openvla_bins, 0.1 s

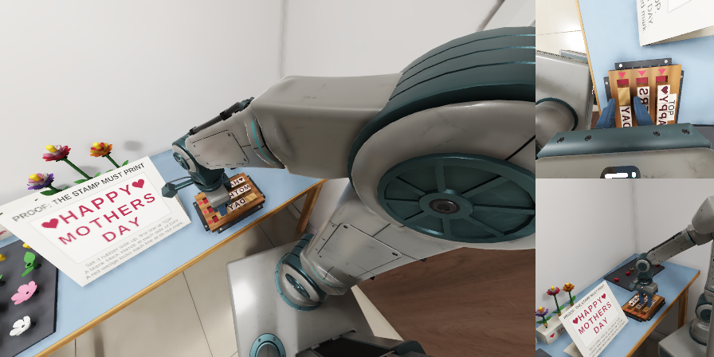R -140 83 528, 0 62 78, -56 -65 51, 32. Camera 532, 0 -62 -79

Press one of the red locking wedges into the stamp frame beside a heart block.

127 119 133 128 126 126 74
